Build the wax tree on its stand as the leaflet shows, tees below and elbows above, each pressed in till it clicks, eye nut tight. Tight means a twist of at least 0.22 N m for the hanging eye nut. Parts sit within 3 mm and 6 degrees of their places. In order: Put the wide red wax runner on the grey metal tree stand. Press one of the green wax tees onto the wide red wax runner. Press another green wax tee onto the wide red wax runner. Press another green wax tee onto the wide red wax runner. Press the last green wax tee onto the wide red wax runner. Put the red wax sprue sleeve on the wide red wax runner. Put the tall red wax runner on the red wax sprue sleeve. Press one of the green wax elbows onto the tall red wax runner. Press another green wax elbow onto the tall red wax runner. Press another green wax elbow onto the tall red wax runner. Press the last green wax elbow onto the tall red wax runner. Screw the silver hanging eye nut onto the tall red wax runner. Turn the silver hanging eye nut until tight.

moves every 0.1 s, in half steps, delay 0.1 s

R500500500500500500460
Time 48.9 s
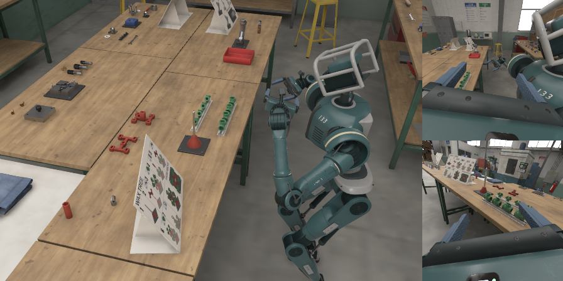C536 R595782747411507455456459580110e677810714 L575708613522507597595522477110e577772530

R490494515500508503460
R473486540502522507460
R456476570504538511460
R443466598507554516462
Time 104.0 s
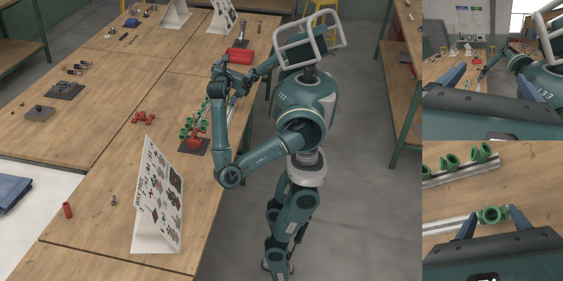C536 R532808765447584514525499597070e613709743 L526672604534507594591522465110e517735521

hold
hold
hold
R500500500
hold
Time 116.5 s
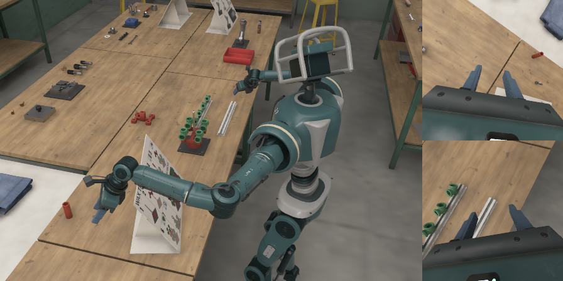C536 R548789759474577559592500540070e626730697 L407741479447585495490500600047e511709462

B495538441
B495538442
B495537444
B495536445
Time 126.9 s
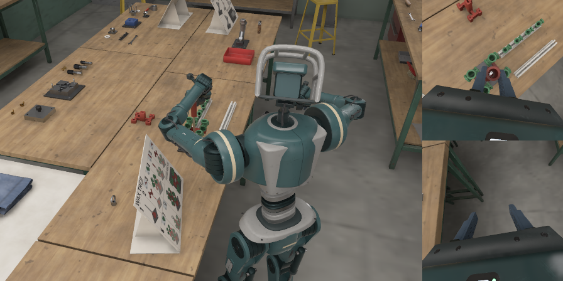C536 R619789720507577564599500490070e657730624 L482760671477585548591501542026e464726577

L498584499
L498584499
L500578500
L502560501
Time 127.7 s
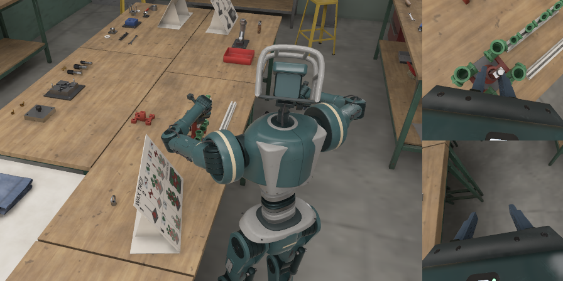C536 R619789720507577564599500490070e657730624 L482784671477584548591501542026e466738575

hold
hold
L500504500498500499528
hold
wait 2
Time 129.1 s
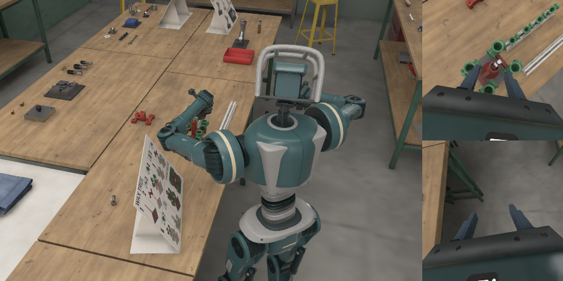C536 R619789720507577564599500490070e657730624 L483775666475584548591503542054e461734573

L449416427499498514500
L436426424500496513500
L427434422500496513500
L421440420500494510500
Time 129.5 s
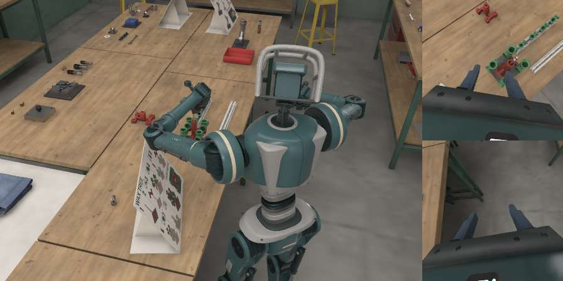C536 R619789720507577564599500490070e657730624 L473754649465580548590513543054e449726563

L417448419501492508500
L415454417502490507500
L415460415501488506500
L416464413502488504500
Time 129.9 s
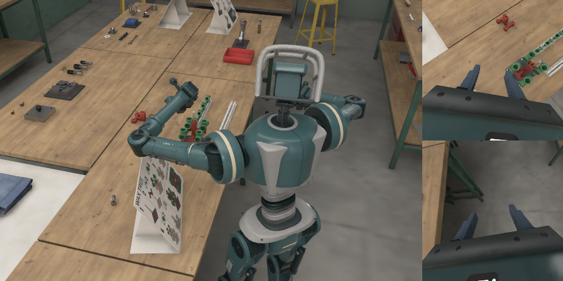C536 R619789720507577564599500490070e657730624 L455743632457577547586518547054e438721546

L417470412503488503500
L417474409502486501500
L418478407503482500500e487478393
L421482407504482498500
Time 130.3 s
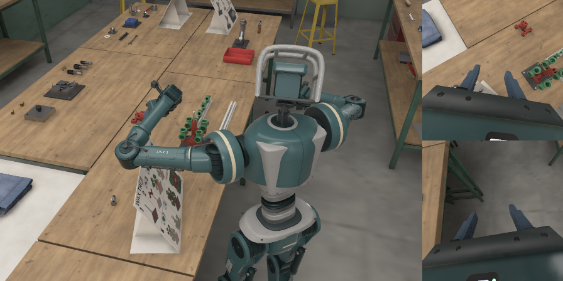C536 R619789720507577564599500490070e657730624 L437736612452575544581519556054e431718525

L422484405503482497500
L422488403503480497500
L425494399502478494500
L426496398504476493500
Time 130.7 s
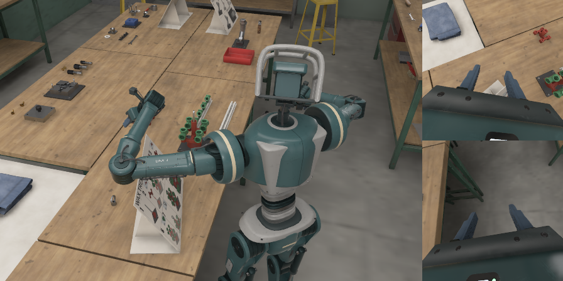C536 R619789720507577564599500490070e657730624 L420732592447575539572516567054e432714500

L427500399503474490500
L427502399503474490500
L429506398502472488500
L430510396503470487500e535488441
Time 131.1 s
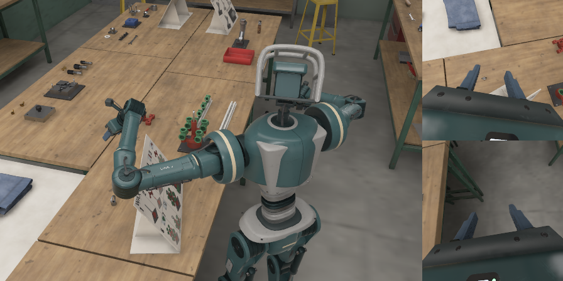C536 R619789720507577564599500490070e657730624 L405732572446578532561510579054e439708480

L433514396501468486500
L434518397501468486500
L443520412501472486500
L455516432500476487500
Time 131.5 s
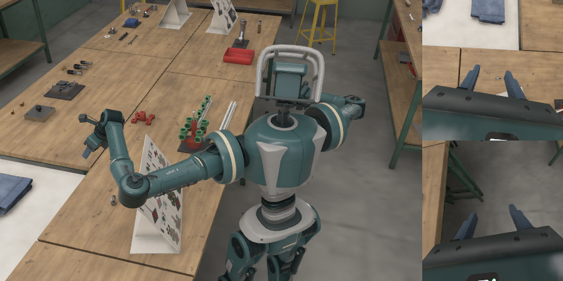C536 R619789720507577564599500490070e657730624 L388735547449584520539502592054e446705468

L473510457499484492500
L488504483
hold
hold
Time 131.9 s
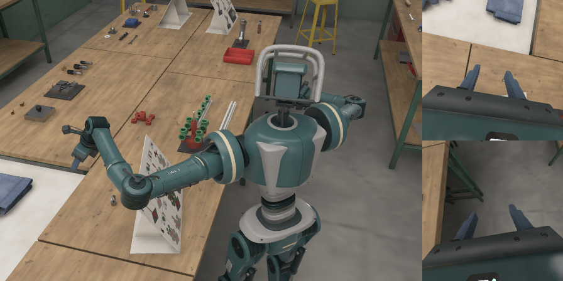C536 R619789720507577564599500490070e657730624 L382738537452587514528500596054e447704466

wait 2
B500499501
B500498503
B500496507
B501493510
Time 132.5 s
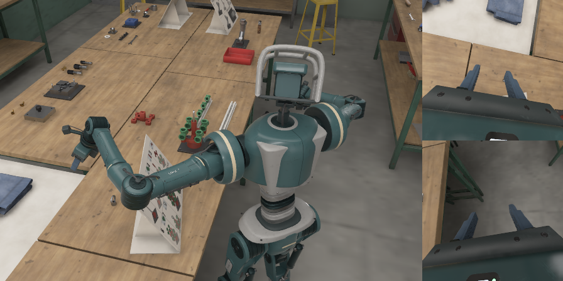C536 R619789720506577564599500490070e657730625 L382738536452587514528500596054e448705466

B501490514
B501488517
B501487520
L501500498 B502485524
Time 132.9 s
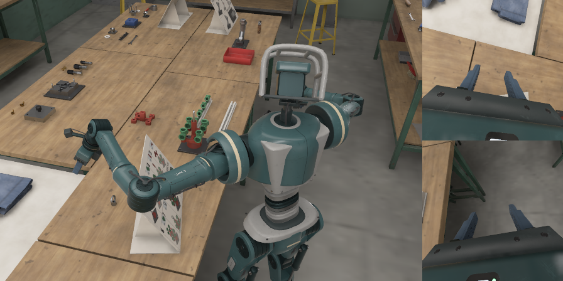C536 R614789724504577564600500494070e656730630 L385738531452587512524500597054e454705464

B502482527
B502479530
B503478533
B503476536
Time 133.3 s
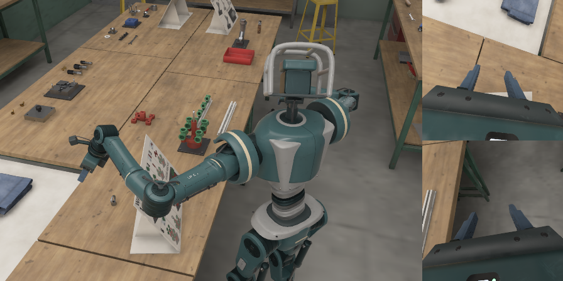C536 R605789732499577564600500502070e654730642 L392738520451587508516500599054e466704459

B503474539
B503473542
B504471544
B504469546
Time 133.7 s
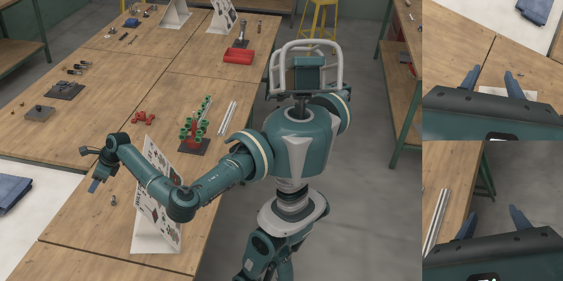C536 R590789741491577563599500514070e649730658 L404738506450587502504500600054e485704454

B504468548
B504467551
B505465553
B505464554
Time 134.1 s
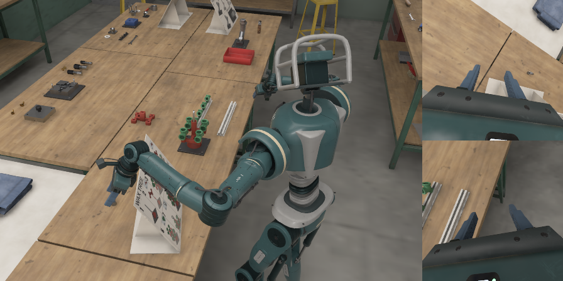C536 R573789750483577562596500526070e641730677 L418738493450587496491500600054e508704451

B505463555
B505463556
B505462558
B505462558
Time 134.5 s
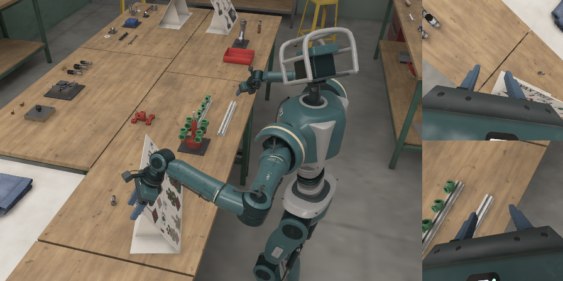C536 R549789757473577558591500542070e628730697 L439738478452587488475500597054e535704452

B505461559
B506460560
B506460560
B505460560
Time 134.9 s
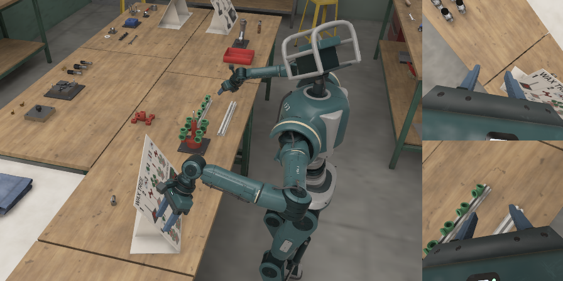C536 R518788760462577551580500560070e611730716 L468738465455587478456500590054e564704458

B505461559
B505461559
B506461559
B506461558
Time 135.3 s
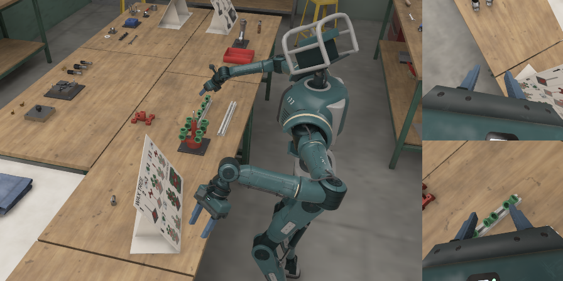C536 R491789758453577543568500573070e590730731 L495738458460587470440500580054e591704469

B505463557
B504464556
B505464554
B505465553
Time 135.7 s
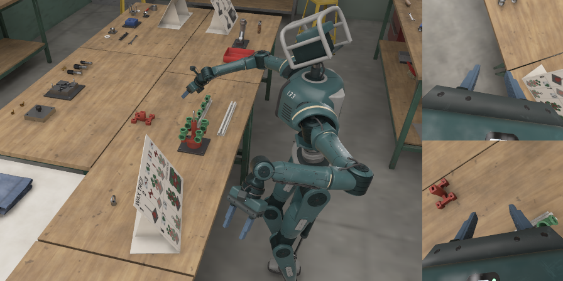C536 R468789753447577536556500583070e568730742 L519737457465587464428500570054e615704484

B504466551
B504468549
B504469547
B504470545
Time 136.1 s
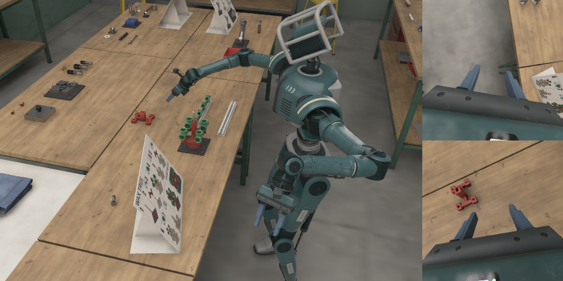C536 R444789742442577526540500592070e547730749 L547738460472587459417500556054e633704501

B503472542
B503474539
B503476537
B503477534
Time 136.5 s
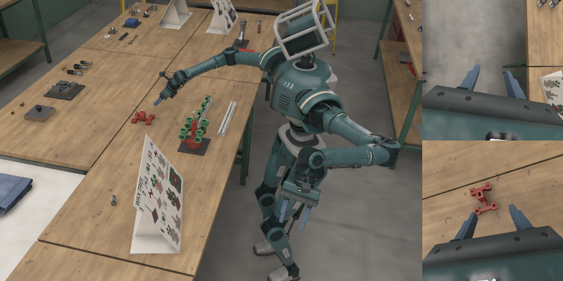C536 R427789731439577518528500596070e528730751 L566737465478587455410500545054e647704517

B502479531
B502482528
B502484524
B501486521
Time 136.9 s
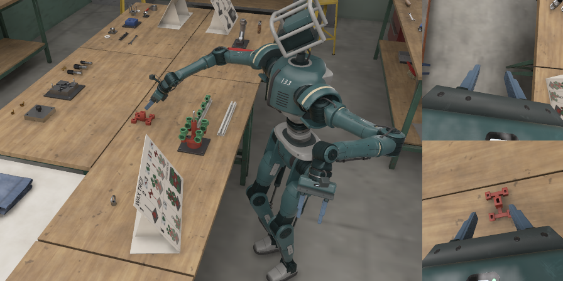C536 R417789723437577512519500598070e514730752 L579737470482587454407500537054e655704530

B501488518
B501490515
B501492512
B500495508
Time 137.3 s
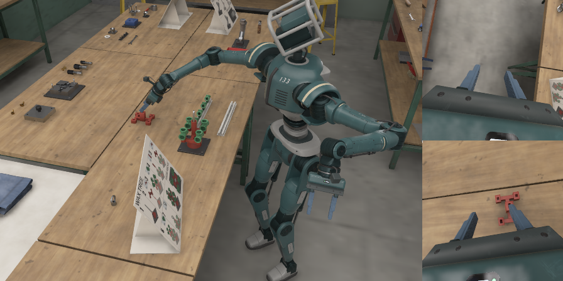C536 R410789716437577508513500599070e506730751 L588737474485587452405500530054e660704539

B500497504
hold
hold
hold
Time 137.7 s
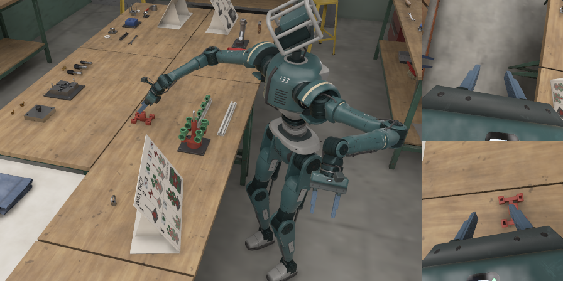C536 R408789714436577507511500599070e504730751 L590738476486587452404500529054e661704541

hold
hold
R499510514500502497474
R499522533500506497500
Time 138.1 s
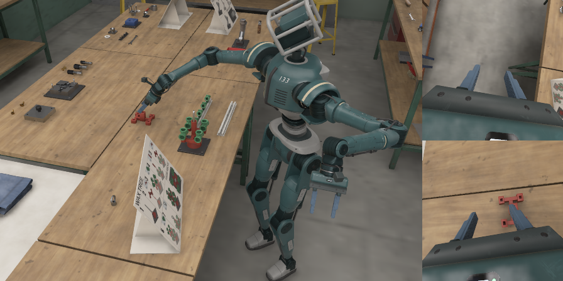C536 R408789714437577507511500599070e504730751 L590738475486587452404500529054e661704541

R497536554499510494500
R497544570499512492500
R497540560498510493500
R498528540498508496500
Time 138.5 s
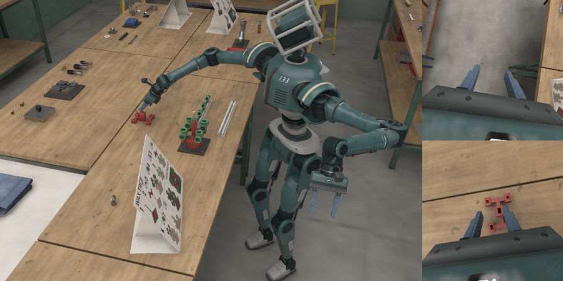C536 R408797727441580511519500598044e505731752 L590738476486587452404500529054e661704541

R499514517
R501504506
hold
hold
hold
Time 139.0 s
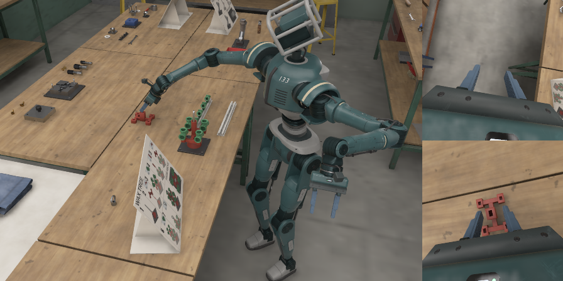C536 R408800731442581512521500598044e505732752 L590738476486587452404500529054e661704541

R497516495503498500500
R493534489503496500500
R492542491
R490540500
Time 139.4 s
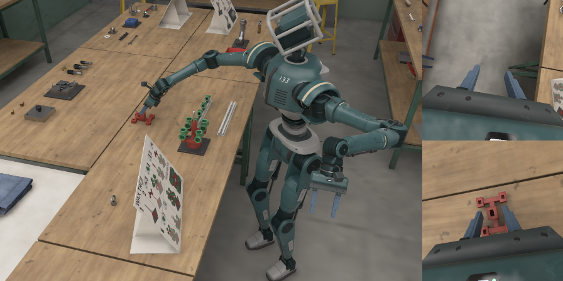C536 R407804729442581512519499598044e504734750 L590738475486587452404500529054e661704541

R494524501
hold
hold
R499500502
hold
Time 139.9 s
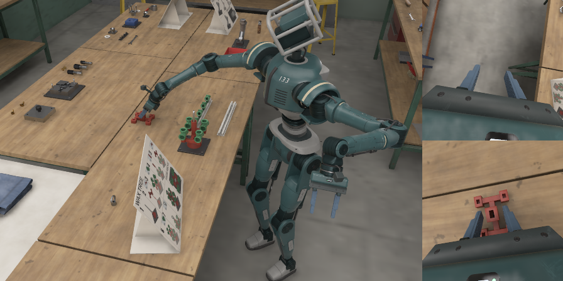C536 R406809729442581512519499598044e503737747 L590738476486587452404500529054e661704541

R500500500
hold
hold
R500500500500500500460
R500500500500500500460
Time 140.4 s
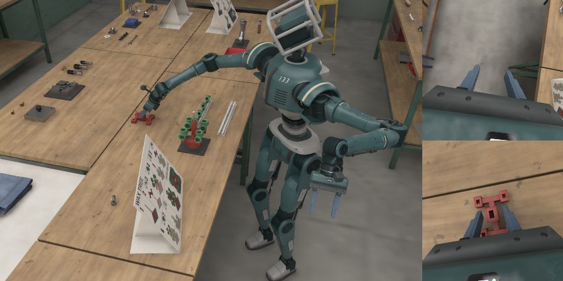C536 R406809729442581512519499598044e503737747 L590738476486587452404500529054e661704541

R500500500500500500461
hold
hold
hold
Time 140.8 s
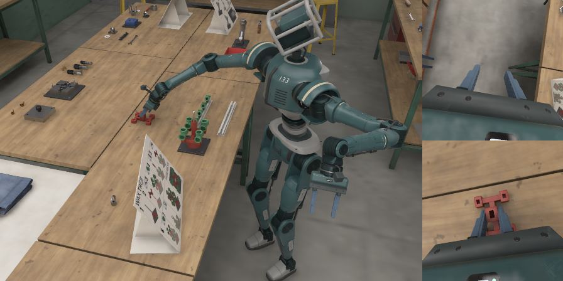C536 R406809729442581512519499598024e503737747 L590738476486587452404500529054e661704541

R500496500
R500476500500498500500
R503450497500494500500
R520424482500480500500
R541408466500466500500
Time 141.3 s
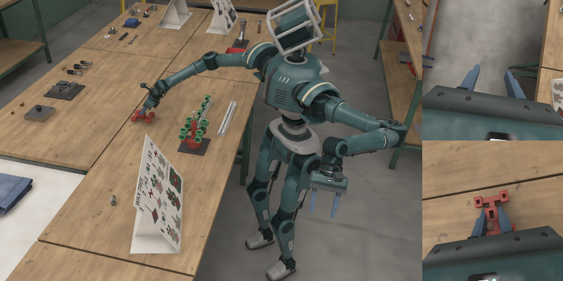C536 R406803729442581511517499598024e504734749 L590738476486587452404500529054e661704541

R560406456500458500500
R570410449500456500500
R577418444500454497500
R579422441500454497500
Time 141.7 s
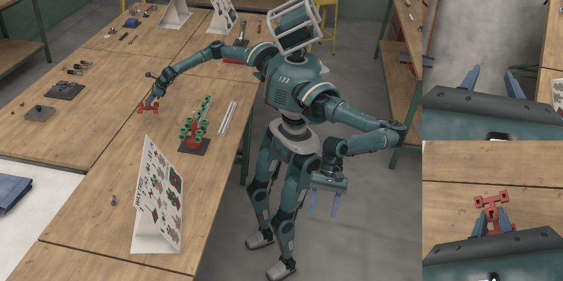C536 R418784720441580495489498599024e513724762 L590738476486587452404500529054e661704541

R582424438498454499500
R585426438498454499500
R589428439500454500500
R589432439500454500500
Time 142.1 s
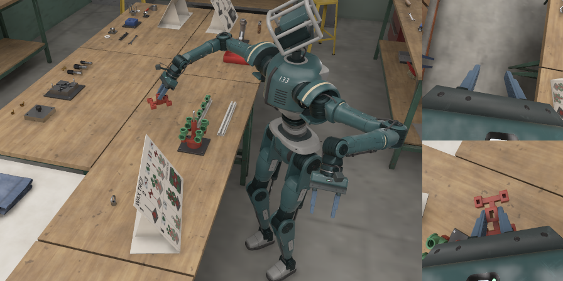C536 R435767707447581475456499590024e521716770 L590738476486587452404500529054e661704541

R592438435498454499500
R594442435500454497500
R600450435500454497500
R603460432498454499500
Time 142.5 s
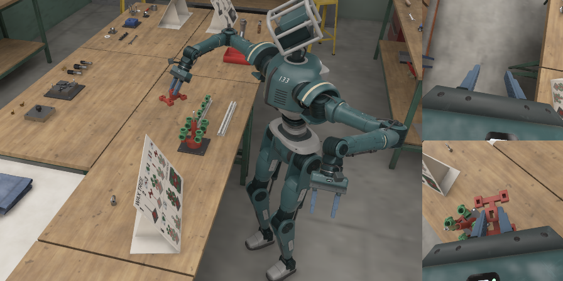C536 R455753694458581460429498570024e527712773 L590738476486587452404500529054e661704541

R605474431498454499500
R605490431498454499500
R598510438500458500500
R583522449501462498500
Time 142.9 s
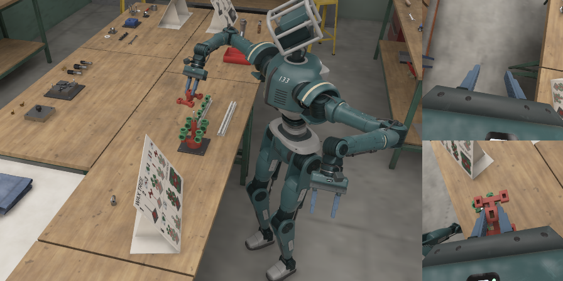C536 R478747679474581448410499543024e527711773 L590738476486587452404500529054e661704541

R552520468500476497500
R523510485498488499500
R508504494
hold
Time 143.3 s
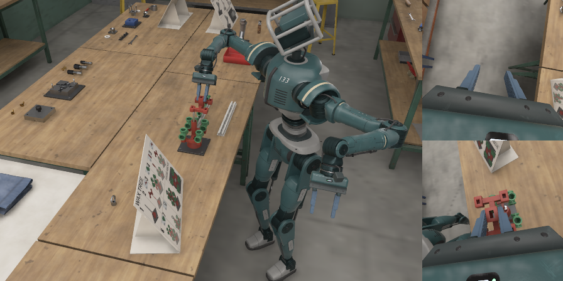C536 R490751671485582445403499525024e524713772 L590738475486587452404500529054e661704541

hold
hold
hold
R487500497
R474498494
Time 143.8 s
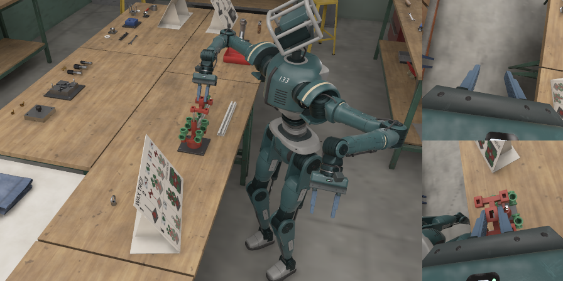C536 R490751671485582444403499524024e524713772 L590738476486587452404500529054e661704541

R467500493
R467502493499502502500
R470506496e485500493
R475514495
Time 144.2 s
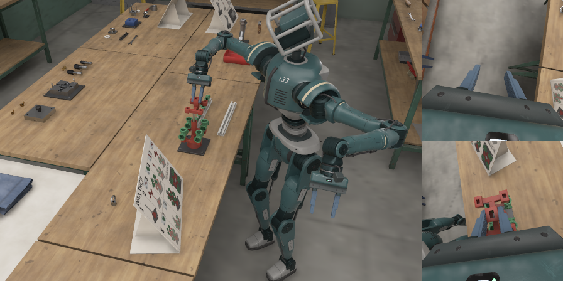C536 R483752669485581444403499525024e521715769 L590738476486587452404500529054e661704541

R484520497
R496526499
R500528500
R500530500
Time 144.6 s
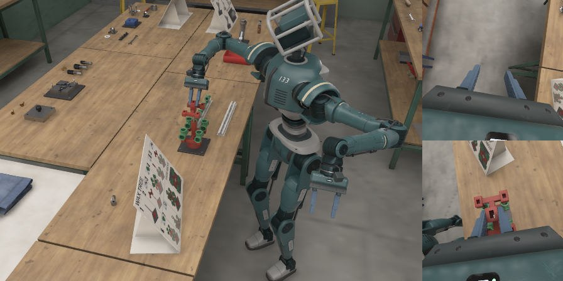C536 R480757669485581444403499525024e519716768 L590738476486587452404500529054e661705541

R500544500
R500556500
R500548500
R500532500
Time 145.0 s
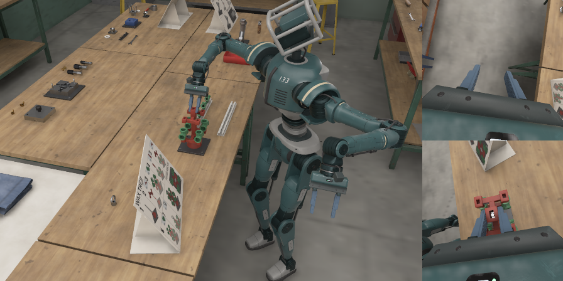C536 R480766669485581444403499525024e519717768 L590738476486587452404500529054e661705541

R500516500
hold
hold
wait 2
R500498500498500499520
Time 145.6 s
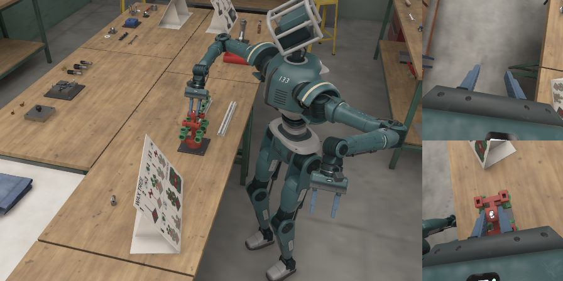C536 R480770669485581444403499525024e519718768 L590738476486587452404500529054e661705541

hold
hold
hold
hold
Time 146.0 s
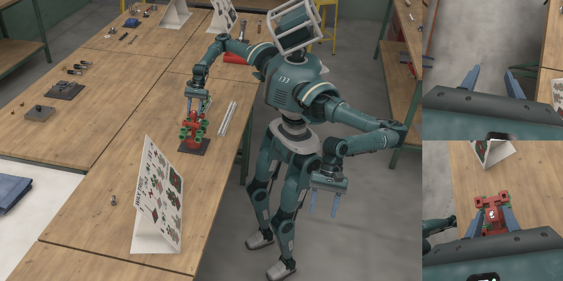C536 R480770669485581443403499525043e519718768 L590738476486587452404500529054e661705541

hold
R501492506
R503474513
R503462515500508500500
R500462516504522498500
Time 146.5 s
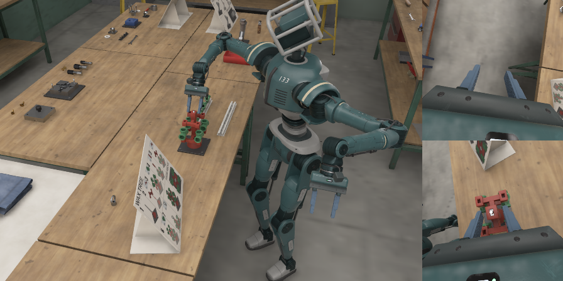C536 R480766671484581443403499526044e520717769 L590738476486587452404500529054e661705541

R495466512505538497500
R488466508507552495500
R485468503508558494500
R481468498508562494500
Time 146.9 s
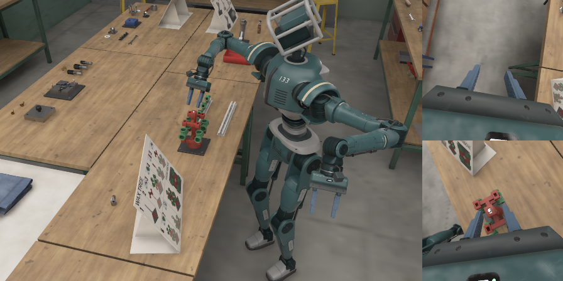C536 R479758673471584454416500554044e521715770 L590738476486587452404500529054e661705541

R480468496508562494500
R480470496506562492500e442508447
R483474496505554494500
R487482497505540497500
